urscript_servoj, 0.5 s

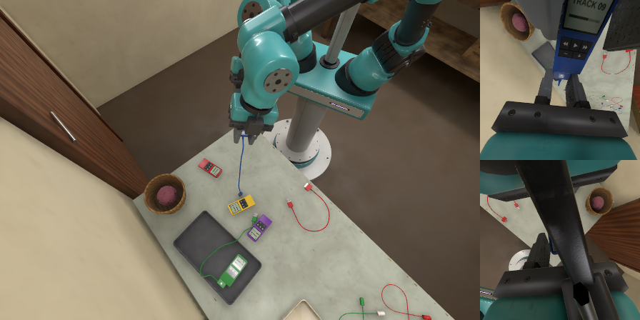R joints -23 14 126 -73 24 46, 576 -110 332, 61 11 -79, 49 -84 26, 39. L joints -35 39 83 -21 54 -104, 657 -71 328, 25 -15 -96, -48 84 -26, 25. Camera 913 72 805, -37 -23 -90, -48 88 -3
servoj([-0.4029, 0.2427, 2.2063, -1.2767, 0.4178, 0.8071]) # right
rq_move(150) # right
servoj([-0.6177, 0.6892, 1.4412, -0.3706, 0.9468, -1.8209]) # left
rq_move(188) # left

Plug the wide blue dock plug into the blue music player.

servoj([-0.4036, 0.2409, 2.2072, -1.2770, 0.4200, 0.8084]) # right
rq_move(177) # right
servoj([-0.6194, 0.6888, 1.4429, -0.3703, 0.9460, -1.8192]) # left
rq_move(147) # left
